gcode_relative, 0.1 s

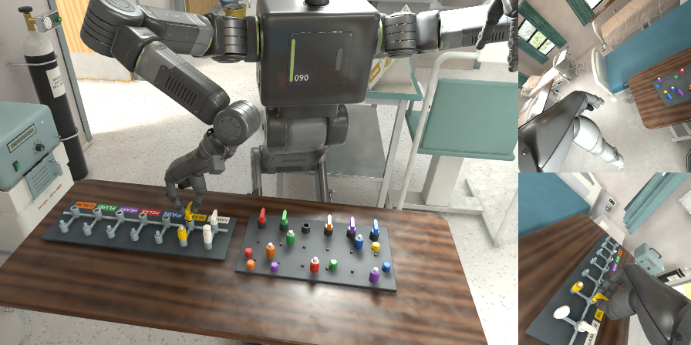R 394 -323 937, 0 0 -100, -21 -98 1, 3, tips 15 37 124, 24 55 125, 7 54 125, -10 43 56, -22 41 51. L 353 269 1226, 0 0 -100, -100 0 0, 96, tips 15 12 123, 21 -106 124, 4 -106 125, -13 -107 122, -28 -104 102. Base. Camera 1052 -239 1476, -82 8 -57, 9 100 0

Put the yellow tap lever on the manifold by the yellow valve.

T1 G91 G1 X0.4 Y-0.6 Z-4.3 A0.0 B0.0 C0.0 S0.0
